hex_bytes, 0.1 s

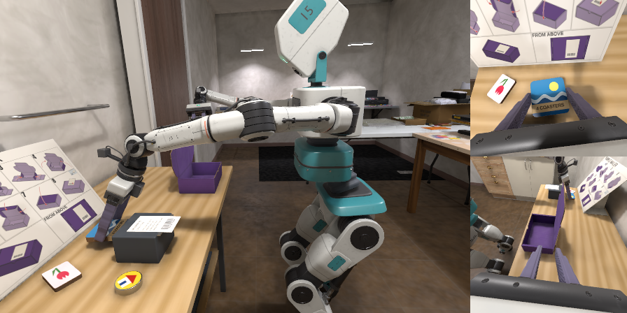R -195 206 1217, -3 70 -71, -99 5 9, 34. L -370 363 622, -47 88 -1, -2 0 100, 89. Base. Camera 1206, -1 27 96, 100 4 0

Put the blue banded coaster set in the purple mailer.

800800800800800800BB28228027BF800800800594800800800
